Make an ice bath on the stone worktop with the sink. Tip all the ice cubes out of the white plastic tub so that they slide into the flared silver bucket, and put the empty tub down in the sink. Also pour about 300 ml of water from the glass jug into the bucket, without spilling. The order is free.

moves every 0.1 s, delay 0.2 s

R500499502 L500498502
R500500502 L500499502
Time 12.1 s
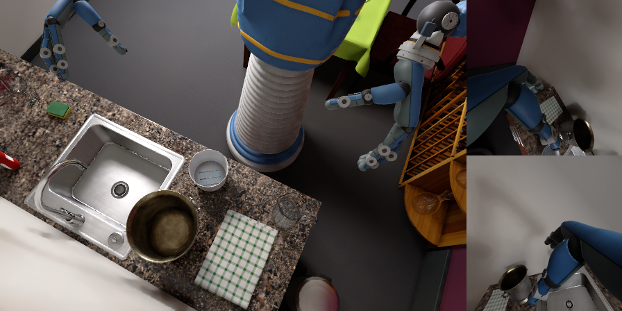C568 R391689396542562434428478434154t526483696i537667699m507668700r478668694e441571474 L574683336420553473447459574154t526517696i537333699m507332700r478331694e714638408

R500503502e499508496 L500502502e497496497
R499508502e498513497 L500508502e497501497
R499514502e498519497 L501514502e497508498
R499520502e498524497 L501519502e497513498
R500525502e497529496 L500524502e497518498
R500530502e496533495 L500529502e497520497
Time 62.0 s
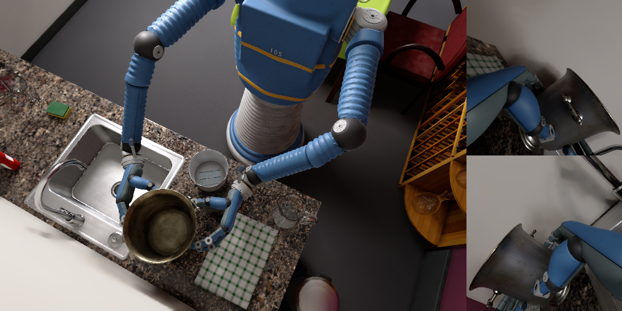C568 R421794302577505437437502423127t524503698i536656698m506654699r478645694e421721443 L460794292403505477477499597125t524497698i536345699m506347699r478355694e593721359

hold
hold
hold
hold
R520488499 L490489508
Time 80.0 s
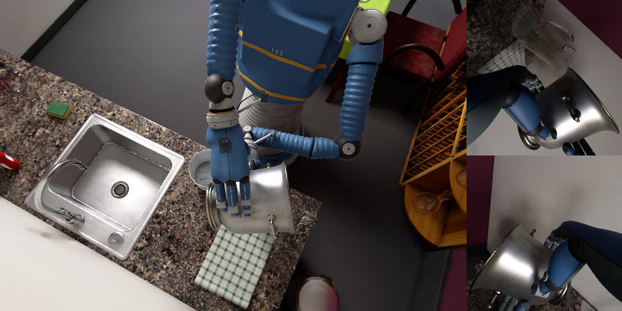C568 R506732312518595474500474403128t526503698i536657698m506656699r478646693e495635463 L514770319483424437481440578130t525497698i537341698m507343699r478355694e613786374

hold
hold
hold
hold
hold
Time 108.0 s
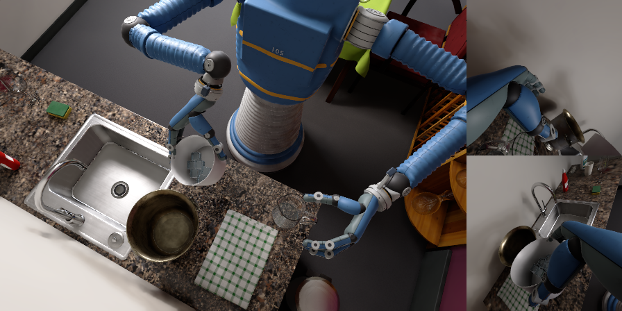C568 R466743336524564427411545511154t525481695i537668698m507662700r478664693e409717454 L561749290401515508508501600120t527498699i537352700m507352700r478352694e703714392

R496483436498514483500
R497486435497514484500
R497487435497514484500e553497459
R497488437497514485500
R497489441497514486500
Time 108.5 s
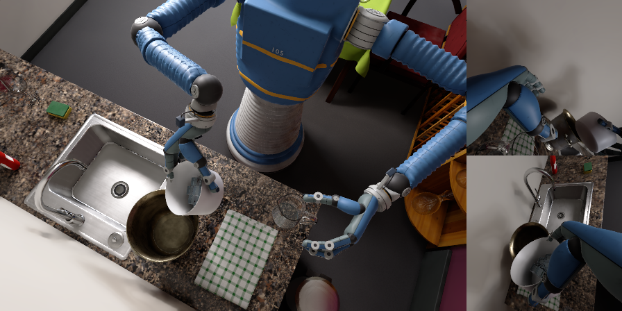C568 R465736309524560424428564528154t526482695i537669697m507662700r478664693e425710441 L561749289401515508508501600120t527498699i537352700m507352700r478352694e703714392

R497490449496513488500
R498492459496511490500
R498494475
hold
hold
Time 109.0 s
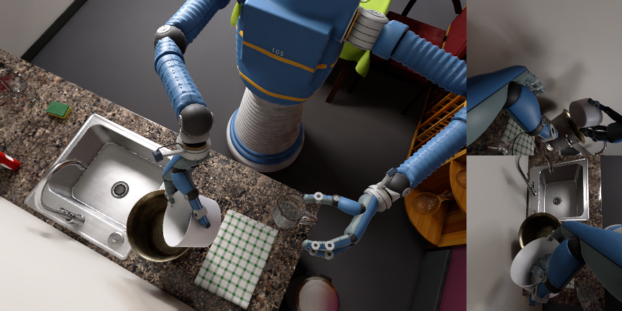C568 R465733289523556420446575538154t526482695i537669697m507662700r478664693e446705430 L561749289401515508508501600120t527498699i537352700m507352700r478352694e703714392

hold
L499498502
hold
R499499501499500499500
R494503501498502496500
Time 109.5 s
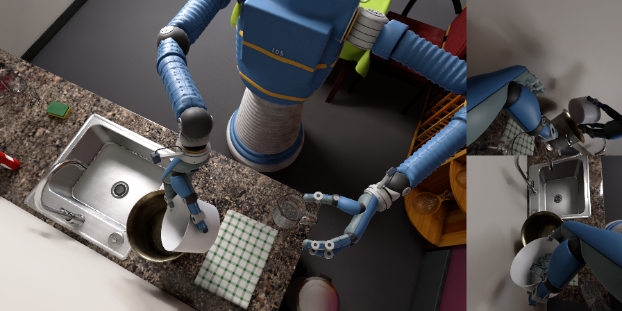C568 R465732287521554419446576537154t526483695i537669697m507662700r478664693e446705430 L561749290401515508508501600120t527498699i537352700m507352700r478352694e703714392

R487507499497504493500
R479512498495506489500
R474515497494507487500
R473516496494508486500
R473516496494508486500t503522504i499482505
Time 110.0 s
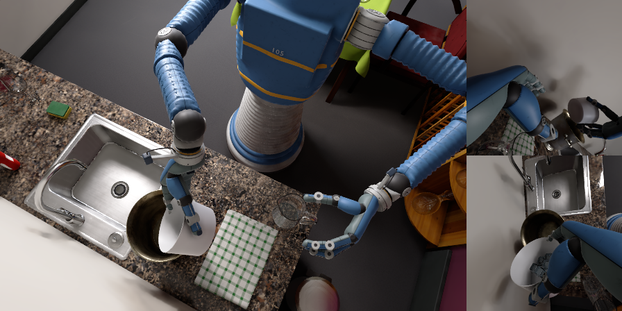C568 R460736286521549416456582536154t526483696i537669697m507662700r478664693e442709431 L561749289401515508508501600120t527498699i537352700m507352700r478352694e703714392

R474516496494508486500
R474515496494508486500
R477514498494507487500
R479511500494505487500
R483509503495503488500
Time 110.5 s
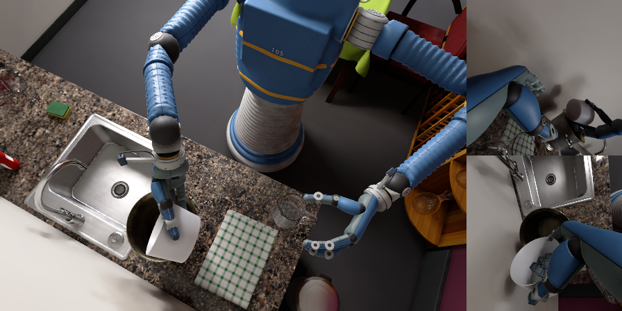C568 R450742282520538410477591534154t527484696i537670697m507662700r478664693e434718434 L561749289401515508508501600120t527498699i537352700m507352700r478352694e703714392

R485506504495501489500t501520504i499482506m500498501
R488505505496500490500
R488505506496500490500e497519502
R489505506496500490500t501523505i500476503m500491499r500494500e497518502
R489505505496500490500r500490500
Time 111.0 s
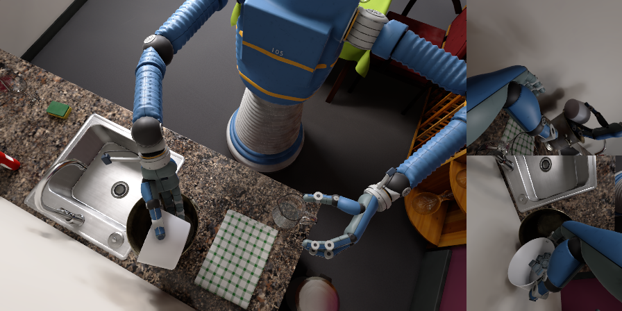C568 R444745282523530407492595529144t527493698i536664700m507660701r478664693e428725438 L560749290401515508508501600120t527498699i537352700m507352700r478352694e703714392

R491503504496500492500t500522505m500493500
R493501504496500493500t500523504r500495500
R494500505497500494500
R495499504497500494500t501523504e499501500
R495498504497500494500e499499499
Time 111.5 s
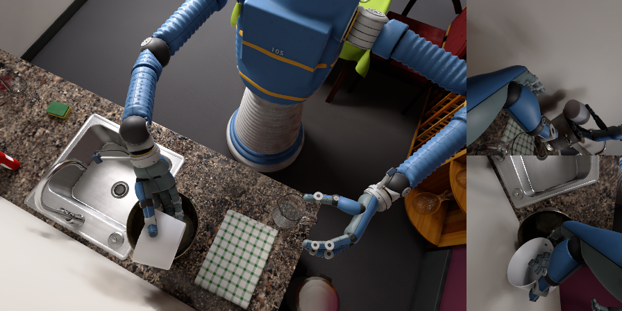C568 R441747283526523406503597524141t526492699i537662699m507656700r478654693e424731441 L561749290401515508508501600120t527498699i537352700m507352700r478352694e703714392

R495498504497500494500e498497500
R494497505497500494500e499500500
R494498505497500494500t500520504m500495501e501503498
R495497505497499494500
R494497505497499493500
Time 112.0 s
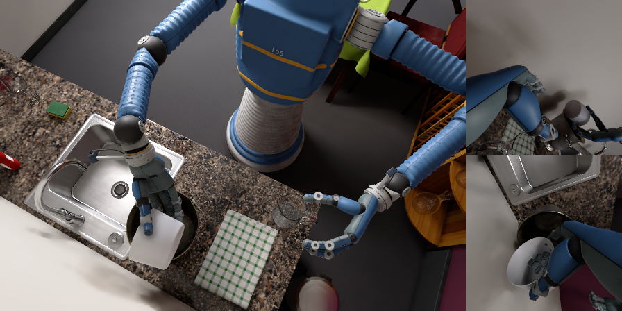C568 R439747284527518405511597521141t526492699i537662699m507656700r478654693e420732444 L560749290401515508508501600120t527498699i537352700m507352700r478352694e703714392

R494497505497499493500
R493498505497500492500t502515501i500487502m500498499r500498500e500504501
R493497505496500492500e498502500
R493497505496500492500i499486501m500498499e498502501
R492497505496500492500t503515500i499484501r500498500e498501500
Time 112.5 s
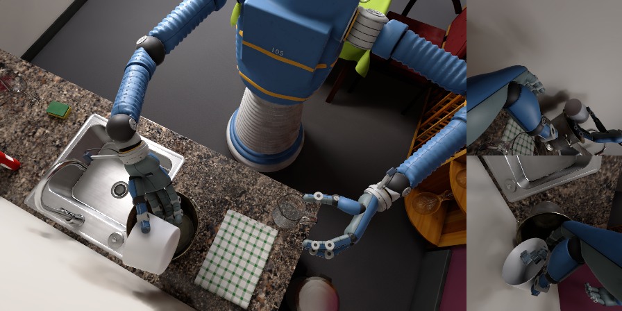C568 R437746285529511405521596518123t525503701i537653701m508650700r478653693e417735447 L561749290401515508508501600120t527498699i537352700m507352700r478352694e703714392

R492497505497500492500m500498500e500502501
R493497504497500492500t502517500i500483501m500498500r500498500e501501499
R494497505497500493500t501518501i500482502m500497500r500497500e500500499
Rt501519501i500481502m500497500r500497500
Rm500497500r500497500
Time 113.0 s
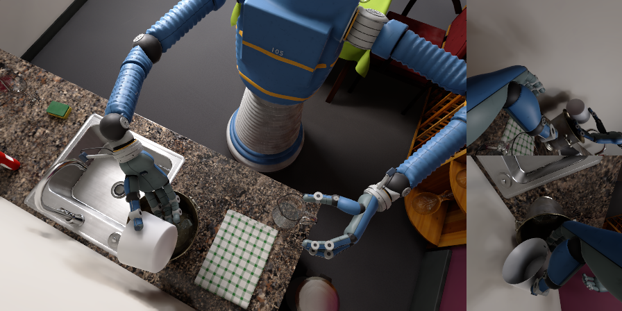C568 R434745285530504405531594514122t526502700i537653700m508648700r478650693e414736450 L560749289401515508508501600120t527498699i537352700m507352700r478352694e703714392

R499498503t501519500i499480501
hold
hold
Rt502522500i500478501m500497499r500497500
hold
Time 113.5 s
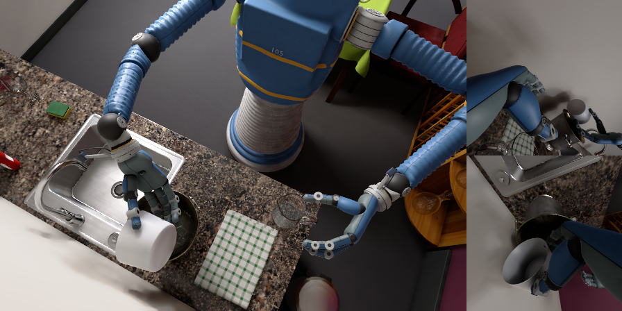C568 R434745286530503405533593513121t526502699i536653699m508645700r478647693e413736451 L561749289401515508508501600120t527498699i537352700m507352700r478352694e703714392

hold
Rt502523500i499476501m500498500r500497500
hold
R500497503
hold
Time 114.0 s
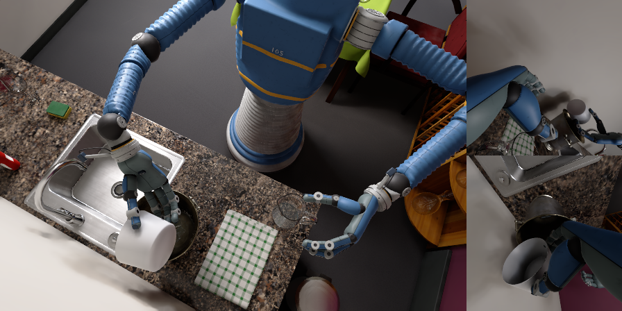C568 R434745286530503405533593513119t526502698i537652699m508642699r478643693e413736451 L561749290401515508508501600120t527498699i537352700m507352700r478352694e703714392

hold
hold
Ri499478501m500500501
hold
hold
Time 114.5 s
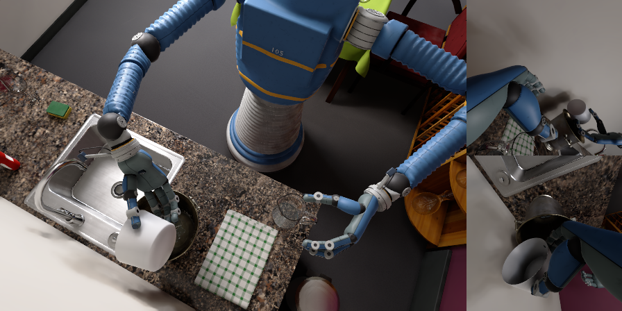C568 R434745286530503405533593513120t526502698i537652699m508642699r478642693e413736451 L561749290401515508508501600120t527498699i537352700m507352700r478352694e703714392

R499492500498502502500t501519501i499481501
R498487497496503505500t501515501i499484501m500501500
R496480493493506509500t501513501i499485501m500502500
R495476491492508512500t501511501i499486501
R494473488490509513500t501511501
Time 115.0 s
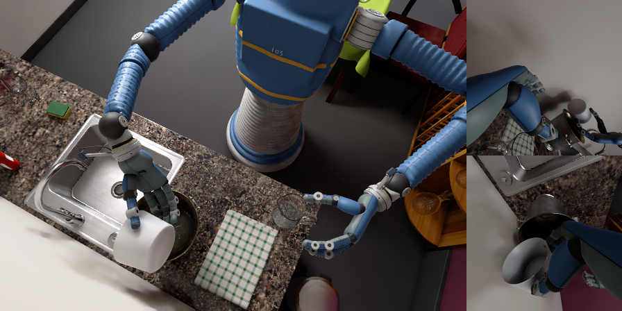C568 R433742284527501404529595509120t526502698i537652699m508643700r478642693e412735451 L561749290401515508508501600120t527498699i537352700m507352700r478352694e703714392

R493471486489510514500t501510501
R493474486489510514500t501510501i500487502m500501500
R494476486490509513500t501510501i500488502
R494479489491508512500t501509501
R496483491493506509500
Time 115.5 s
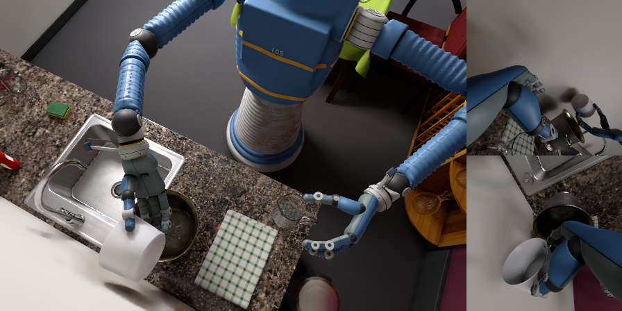C568 R430732278515491402511599493122t526501698i537652699m508645700r478642693e412731451 L561749289401515508508501600120t527498699i537352700m507352700r478352694e703714392

R497489496495504506500
R498493499
hold
R499497502500501500500
hold
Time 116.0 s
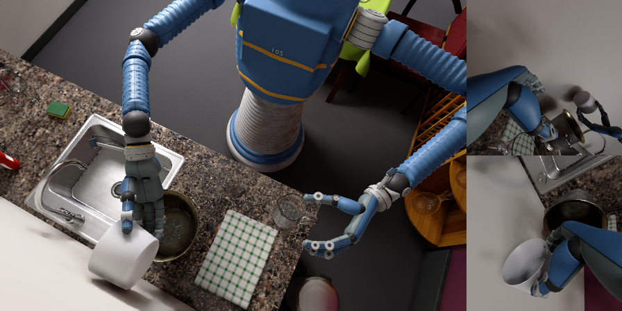C568 R428728275511486402502599486122t526500698i537651699m508645700r478642693e412729450 L561749289401515508508501600120t527498699i537352700m507352700r478352694e703714392

hold
hold
hold
R499498501
R498498499
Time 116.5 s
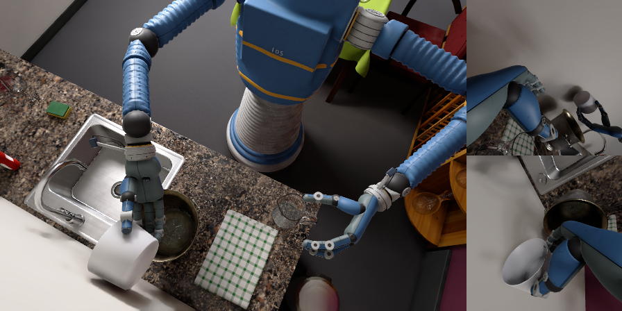C568 R428728275510487401502599487122t526500698i537651699m508645700r478642693e413729450 L561749289401515508508501600120t527498699i537352700m507352700r478352694e703714392

R498498498
R498498498
R498498499
R499498499
R498498500
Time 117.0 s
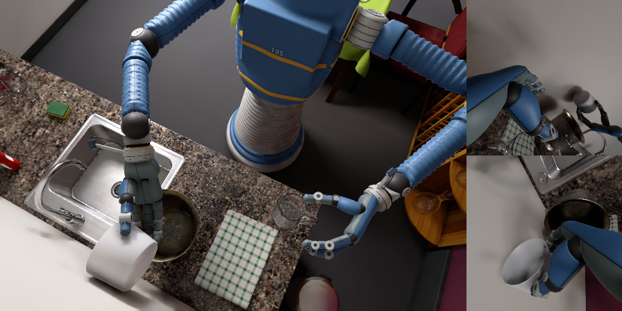C568 R428728273510487401502599487122t526500698i537651699m508645700r478642693e414728449 L561749289401515508508501600120t527498699i537352700m507352700r478352694e703714392

R498498499
R498498499
R498498499
R498498499
R498498499
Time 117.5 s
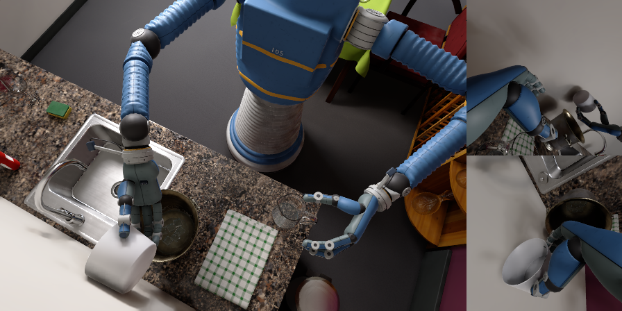C568 R427728272510487401502599487122t526500698i537651699m508645700r478642693e415728448 L561749289401515508508501600120t527498699i537352700m507352700r478352694e703714392

R497498499
R498498499
R500498503
hold
hold
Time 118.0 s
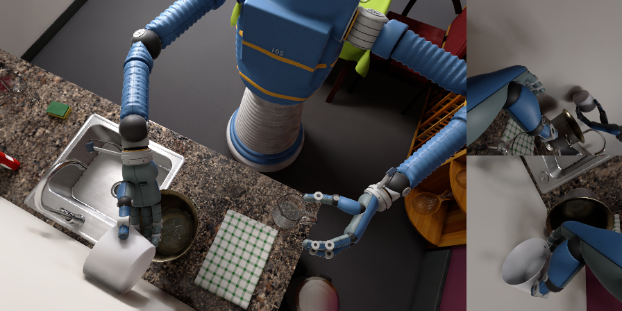C568 R427728272510487401502599487122t525500698i536651699m508645700r478642693e416728447 L561749290401515508508501600120t527498699i537352700m507352700r478352694e703714392

hold
hold
hold
Rt501506501i500493501
Rt500501500i500498500
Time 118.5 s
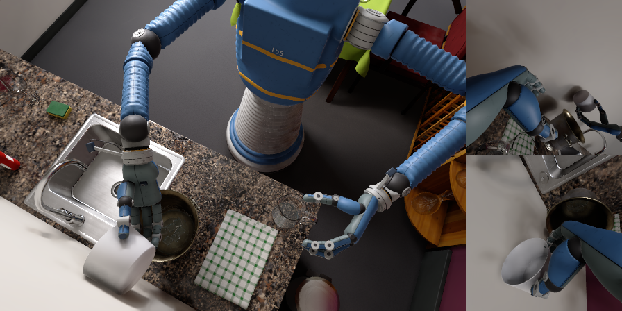C568 R427728272510487401502599487122t526500698i536651699m508645700r478642693e415728448 L561749289401515508508501600120t527498699i537352700m507352700r478352694e703714392

Rt500499500i500501500m500501500r500501500
Rt500498500i500502500m500503500r500503500
hold
hold
Rt500498500i500502500m500503500r500503500
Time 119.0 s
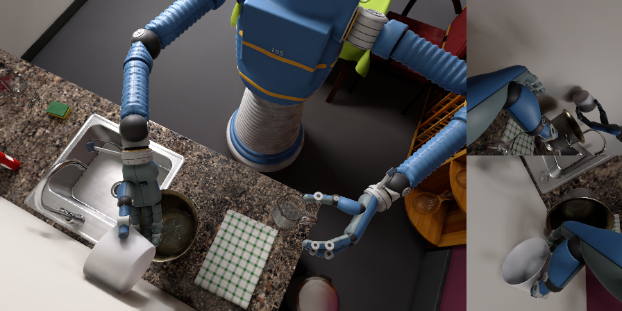C568 R427728272510487401502599487128t526498698i537655699m508647700r478645693e415728448 L561749290401515508508501600120t527498699i537352700m507352700r478352694e703714392

R499498502m500502500r500502500
R499498501t500497500i500503500m500506500r500506500
R498498500t501498500i500501501m500506500r500509500
Rt501497500i500501501m500508500r500510500
R499498500m500506499
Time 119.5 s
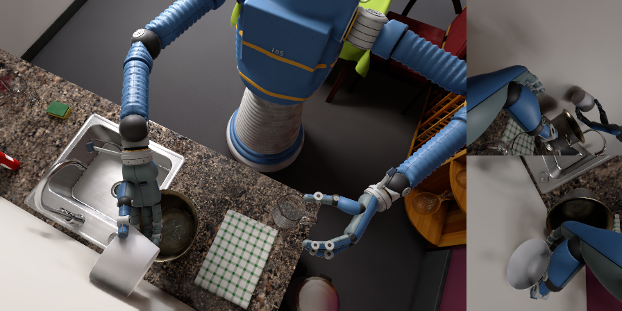C568 R426728271510487401502599487137t525494698i537660699m507653700r478651693e416728447 L561749290401515508508501600120t527498699i537352700m507352700r478352694e703714392

R499498500t501497501i500500501m500505500r500504500
R499498500t501498500m500501500
R499498500t501497500i501500501m500501500r500503500
R499498500t500500499
R499498500t500499500i500499500r500498500
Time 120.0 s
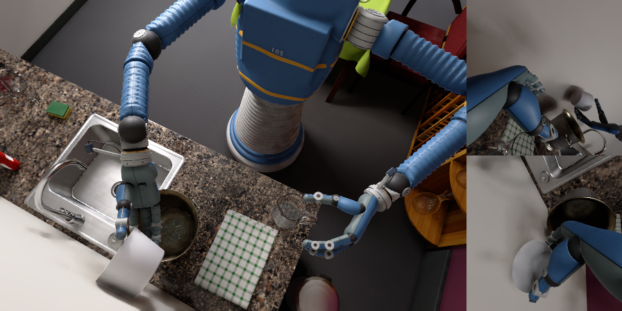C568 R426728270510487401502599487146t527489698i537661700m507660700r478659693e416728447 L561749289401515508508501600120t527498699i537352700m507352700r478352694e703714392

R499498499i500501499m500501500r500502500
R498498498t500498499i500502499m500503500r500504500
R498498499t500499500
Rt500498499i500502500m500503500r500503500
R498498501
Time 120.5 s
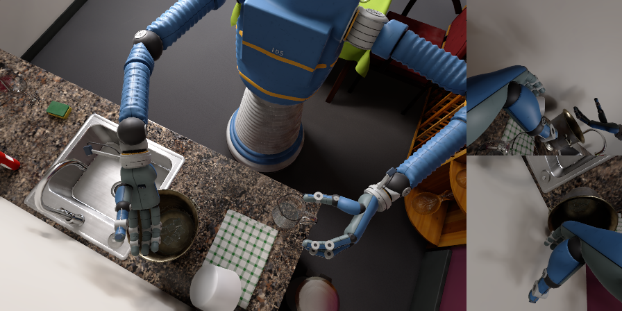C568 R426728269510486401502599486149t527488698i537663699m507662699r478663693e418727445 L561749289401515508508501600120t527498699i537352700m507352700r478352694e703714392

R498498501t500497499i500502500m500503500r500503500
R498498500
Rt500497499i500502499m500503500r500503500
R499498500t500498500
Rt500497499i500505498m500503499r500503500
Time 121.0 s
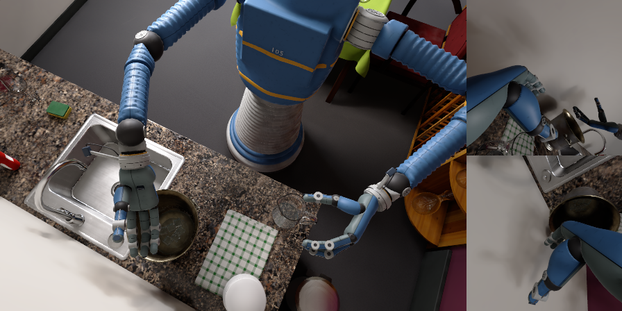C568 R425728268510486401502599486154t526484697i537663700m507666700r478667694e418727445 L561749290401515508508501600120t527498699i537352700m507352700r478352694e703714392

R499498501i500506498m500502500
R499498501t500499500
hold
hold
hold
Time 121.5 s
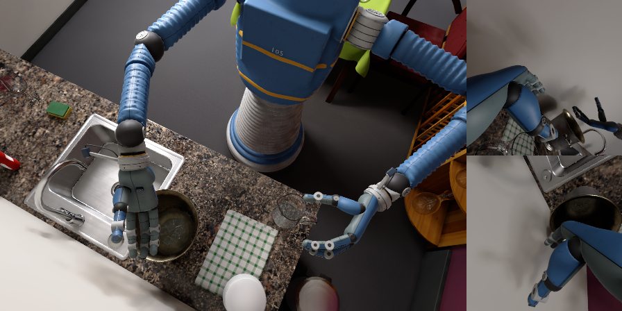C568 R425728267510486401502599486154t526481696i537665699m507669699r478670694e419727444 L561749290401515508508501600120t527498699i537352700m507352700r478352694e703714392

hold
Lt500503500i500495499m500499500
Lt500518497i500481493m500488496r500494498
Lt500536489i500468486m500476491r500480494
Lt505546478i500457477m500462483r500463485
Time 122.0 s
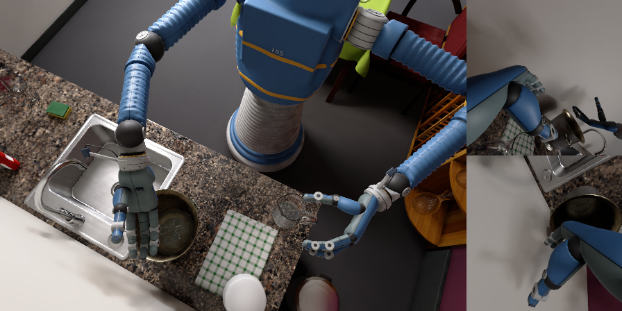C568 R425728267510486401502599486154t526482696i537665699m507669699r478670694e419727444 L561749290401515508508501600130t527503698i537346698m507349699r478350693e703714392

Lt504531481i500471482m500464481r500461481
Lt497518484i500484489r501474485
Lt496506492i500492494m500486491r501488492
Lt497503495i500494496m500492495r500490493
hold
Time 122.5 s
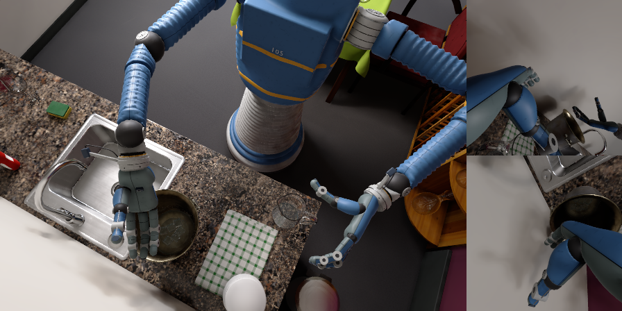C568 R425728267510486401502599486154t526482696i537665699m507669699r478670694e419727444 L561749289401515508508501600154t527550674i537304675m507304677r479306673e703714392

R501498505500499500500t500497498i500509496m500503498r500503498 L498498501i500499500m500499500r499497498
R504496514500497500500t500496498i500510496m500504498 L494503494501497497500t500498501i500502501m500502501r500501501
R507495524501494500500t500497498m500503498 L489507487502495494500t500496503i500504504m500504504r500503503
R507494526501493500500t500493497i500510496m500505497r500505497 L487508486502494493500t500497502i500502501m500501500
R504495522501494500500t500495497i500508496 L488506490502495494500t500493505i500504503m500503501
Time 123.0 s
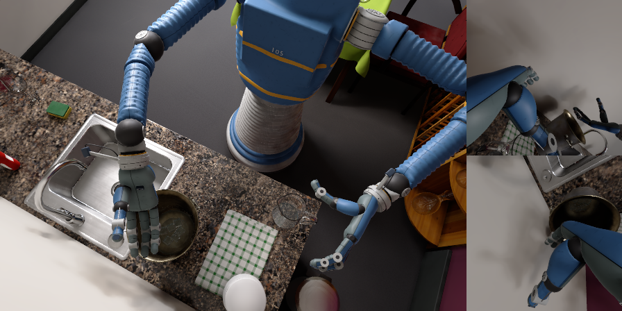C568 R426727270512487402502599487154t526479694i537670697m507672698r478673692e417727446 L559750287402517506506500600154t526550673i537302674m507301675r478301670e702714391

R504496517500495500500i500508496 L491505493501496496500t500499501i500501501m500501501r500501501
R505496513500496500500i500507496 L493504495501497497500t500496503i500503502m500502502
R505496513500496500500 L494504495501497497500t500502498i500499500m500500501e491520490
R503495513 L495503495501497497500e493523491
R502496513500497500500 L495503495501497497500t500502498
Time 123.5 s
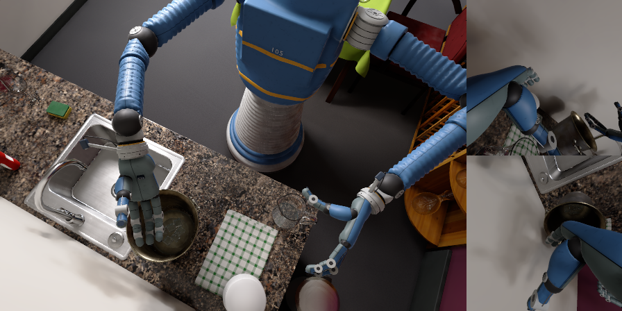C568 R428726276519488402503599488154t526474691i537673696m507676695r478677689e412728451 L556753283403523502501497600154t526545677i537305677m507304677r478302672e700719388

R503496513500496500500 L495502495500497497500
R503496513501496500500 L495502494500496497500
R503497513501496500500 L494502494500496497500
R503496513 L494503493501496497500
R507495522501494501500t500497498i500508495m500504497r500504497 L489506487501495495500t500500501i500501500r500502502
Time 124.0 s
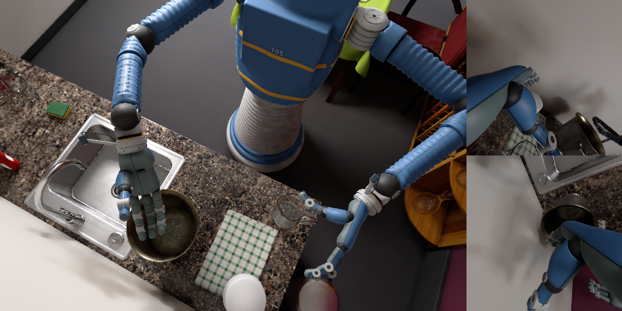C568 R429726281523489403503599489154t526474691i537673696m507676695r478677689e409729454 L554756280404528498497495600154t526547675i537304676m507303677r478303672e699726387

R512492538501489501500i500505496 L480514476503491490500t500497502i500502501m500501500
R517491554502484501500t500495497i500507495m500506496r500506496e480509525 L471522465505487486500t500498505i500503504m500503504r500503503
R519491564503481500500t498495497i500500497m500505497r501505497e478512531 L465526458505484483500t500496503i500502502m500501501
R520496567504478500500t500496497i501507494m500505496r501505497 L463529455505482482500t500500501i500501502m500502502r500503503e433508456
R522503566504475501500t499494496i500509493m500505495r500505496 L463534454505482481500t500498503i500503503m500503503e423507455
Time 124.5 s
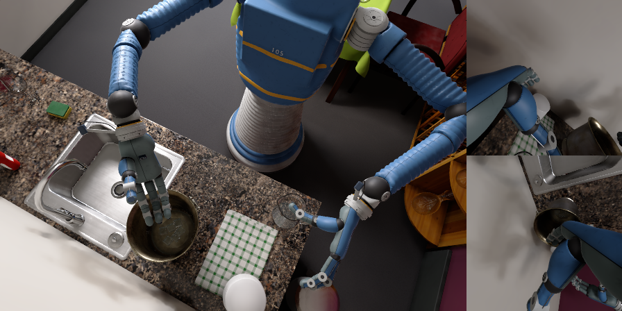C568 R435724296535491407503600492154t526469688i537678692m507682691r478683685e401730464 L547763269409541489484491598154t526544679i537306679m507305680r478305675e688729378

R522509564503474501500t503495496i500510493m500505495r500505495 L464538455505482481500t500497504i500502501m500501501r500504503e418505458
R522515562503473501500t499494496i500508494m500506495r500506495 L464542456505483482500t500492505i500506503m500503501e410505460
R520518558503473500500t501495497r500504496 L465542458504483482500t500499501i500504504m500505504r500503503e409505467
R518518555503474500500i500502498 L467539460504484483500t500498500m500504504e405506472
R516516548503477500500 L471534466503486485500i500503503m500503504r500503503
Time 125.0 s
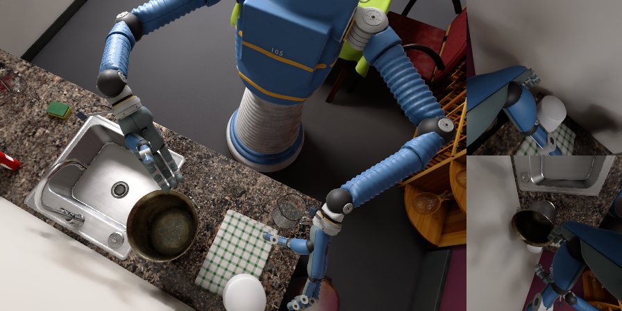C568 R444728321563497422504600499154t526461683i537690683m507690684r478691678e393736476 L534780249426563476461489591154t527538684i537311682m507309682r478310678e660730363

R513514540503481501500t501499500 L476528473502488487500t500499500i500503502m500503503
R511509529502485501500 L483519482501491490500
R507505518
L497502496t500499500
Lt500499500i500502501m500501500
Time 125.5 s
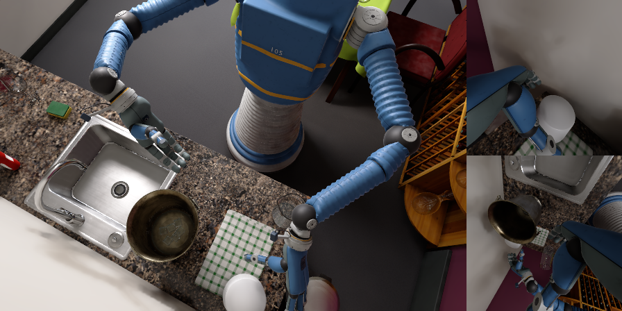C568 R450734337579500439503600503154t526458682i537690682m507691683r478691677e391739481 L526793237441575471447491585154t527537684i537315686m507314687r478313681e635731356

Li501500500m501500500
Lm501500500
Lm500499500
L500498502
hold
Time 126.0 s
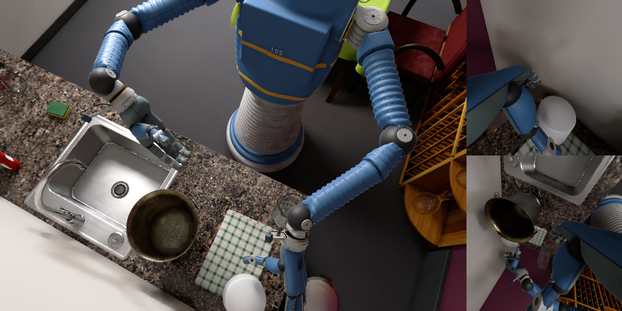C568 R450734337580500440503600503154t526458682i537690682m507691683r478691677e392739480 L526793237442575469446493584154t527536684i537315686m508314687r478313681e634731356

R500499501
R500499500
hold
hold
hold
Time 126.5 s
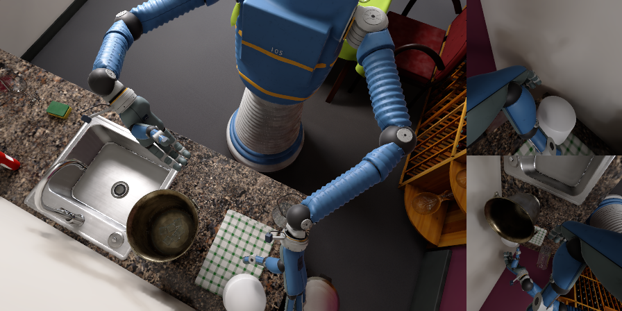C568 R450735337580500440503600503154t526458682i537690682m507691683r478691677e392739480 L526793237442575469446493584154t527536684i537315686m507313687r478313681e634731356

R501498502
hold
L499499501
L495506498
L488514495499500500500t500498502i500502502m500503502r500502502
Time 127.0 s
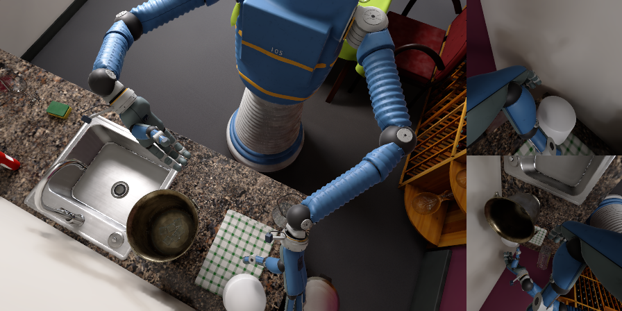C568 R450735337580500440503600503154t526458682i537690682m507691683r478691677e392739480 L526793237442575469446493584154t527536684i537315686m507313687r478313681e634731356

L480525492t500498501i499500500m500501500
L474531490498499500500t500495502i500502501m500502500r500504503
L472534489t500497503i500503503m500503503
L473533490497499500500t500500501i500501501m500500501r500505503
L478527492t500498501i500503501m500501501
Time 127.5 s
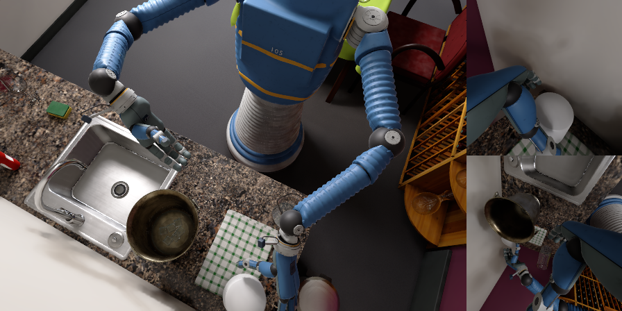C568 R450735337580500440502600504154t526458682i537690682m507691683r478691677e392739480 L518803232442575470447493584154t527532686i537316688m507316688r478316684e622735356

L483521494t500498501i500504503m500504503
L490512497t500499500i500502501m500501500
Lt500496501i500503501m500502500
Lt500499501i500501500m499500500
Li500501501m500502501r500504503
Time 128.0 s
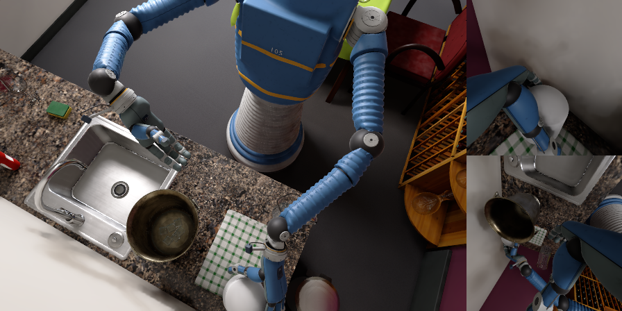C568 R450735337580500440503600503154t526458682i537690682m507691683r478691677e392739480 L512811229442575468446494584154t527530688i537321690m507318690r478320686e612740357

Lt500502500i500499501m500501502r500502502
Lt500497503i500503503m500504504r499504503
Lt500496503i500504503r499505503
Lt500495503i500506503m500505503
Lt500495503i500506503m500506503r500505503
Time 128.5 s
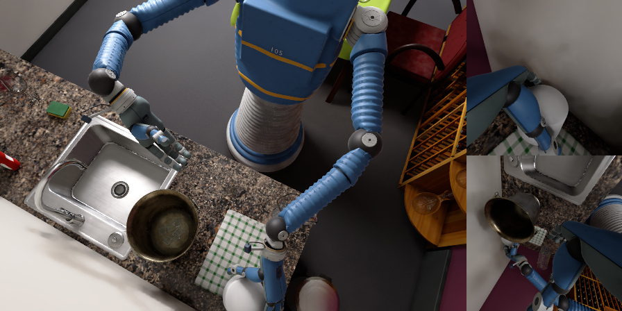C568 R450735337580500440503600503154t526458682i537690682m507691683r478691677e392739480 L511811229442575467446495584154t526528691i537323693m507322694r478324690e611740357

L501498502t500496502i500505503m500506503r500504503
Lt500496502m500505503r500505502
Lt500496502i500499500m500505503r500506501
Lm500505502r500506500
Lt500496502i500498499m500505501r500505500
